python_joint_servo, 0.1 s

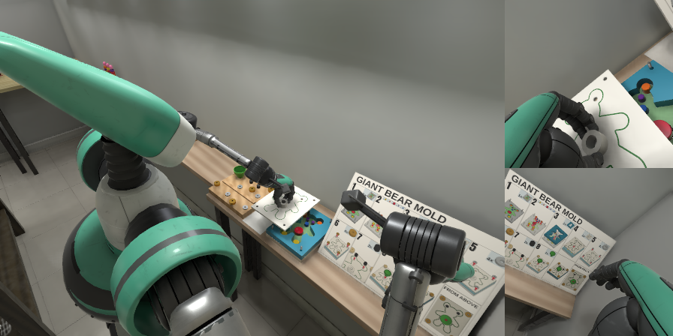R joints 2 66 46 128 78 -106 20, 338 -400 369, 0 0 -100, 100 0 0, 96, tips 15 -12 123, 21 106 124, 4 106 125, -13 107 122, -28 104 102. L joints 76 41 -92 117 35 -82 90, 463 81 109, 2 0 -100, -99 -14 -2, 22, tips 14 -27 124, 24 -65 125, 5 -64 125, -10 -42 56, -22 -42 51. Torso joints 347. Base. Camera -12 -479 810, 42 68 -60, 83 -55 -3
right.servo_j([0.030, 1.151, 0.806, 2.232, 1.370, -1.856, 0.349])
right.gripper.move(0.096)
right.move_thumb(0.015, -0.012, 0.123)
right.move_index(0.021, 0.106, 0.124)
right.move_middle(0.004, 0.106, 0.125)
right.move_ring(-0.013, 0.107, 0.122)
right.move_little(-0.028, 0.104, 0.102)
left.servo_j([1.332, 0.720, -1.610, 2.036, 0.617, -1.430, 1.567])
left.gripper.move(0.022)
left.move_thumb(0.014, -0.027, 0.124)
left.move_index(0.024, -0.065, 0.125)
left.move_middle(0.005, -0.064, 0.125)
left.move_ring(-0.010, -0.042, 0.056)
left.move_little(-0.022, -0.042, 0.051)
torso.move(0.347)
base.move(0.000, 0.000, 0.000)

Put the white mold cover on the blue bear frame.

right.servo_j([0.031, 1.151, 0.808, 2.232, 1.372, -1.857, 0.349])
left.servo_j([1.339, 0.530, -1.618, 1.923, 0.616, -1.483, 1.616])
left.gripper.move(0.008)
left.move_thumb(0.016, -0.054, 0.115)
left.move_index(0.022, -0.050, 0.121)
left.move_middle(0.005, -0.052, 0.120)
left.move_little(-0.021, -0.041, 0.052)
